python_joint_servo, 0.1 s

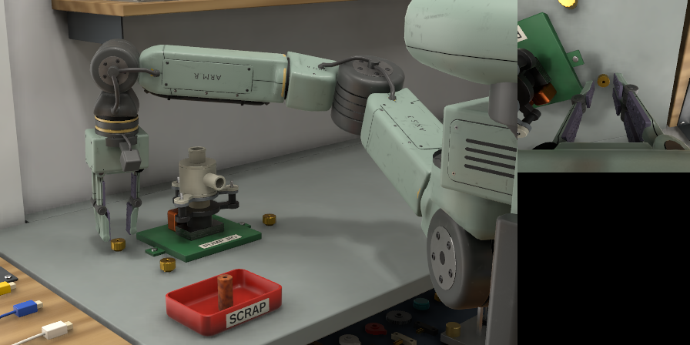R joints 31 108 -86 83 -77 92 -111, 801 121 44, 10 0 -100, 27 96 3, 31. Torso joints 561. Camera -213 703 444, 73 -63 -27, -65 -76 -1
arm.servo_j([0.543, 1.888, -1.508, 1.448, -1.336, 1.607, -1.941])
arm.gripper.move(0.031)
torso.move(0.561)

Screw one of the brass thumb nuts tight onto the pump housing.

arm.servo_j([0.544, 1.885, -1.510, 1.451, -1.339, 1.603, -1.940])
